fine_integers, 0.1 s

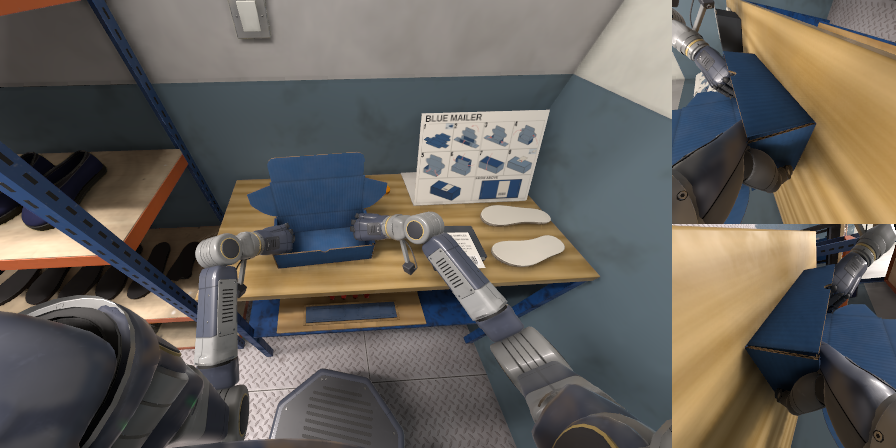R 563 -2 22, 68 10 -73, -21 97 -7, 6, tips 12 37 124, 21 57 124, 4 57 125, -13 57 122, -28 56 110. L 477 252 24, 65 33 -69, -31 94 15, 6, tips 12 -36 123, 21 -57 124, 4 -56 124, -12 -55 121, -28 -57 109. Base. Camera 102 10 590, 64 11 -76, 17 -99 0
56294,-223,2181,-2919,23688,162,566,1250,3653,12374,2112,5720,12365,412,5717,12485,-1284,5719,12165,-2807,5634,10958,47718,25213,2392,-3008,23320,3339,556,1158,-3596,12328,2086,-5706,12370,408,-5598,12445,-1220,-5474,12112,-2799,-5692,10939,0,0,0

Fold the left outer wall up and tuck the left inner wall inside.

56397,-261,1785,-3035,23462,263,0,1595,4829,12055,2101,5528,12302,436,5374,12362,-1266,5581,12121,-2800,5622,10956,48161,25313,1714,-3432,23004,2696,0,1649,-4893,11901,2077,-5351,12250,429,-5321,12334,-1196,-5359,12046,-2795,-5687,10940,-6,8,6
